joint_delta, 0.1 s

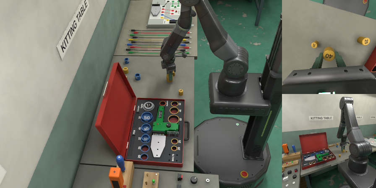R joints 8 40 114 0 25 -25, 400 -112 47, 0 0 -100, -31 95 0, 39. Torso joints 435. Base. Camera 313 1118 1191, 15 -68 -72, -99 -12 -9

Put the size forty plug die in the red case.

R482446506502546516490 B500500500
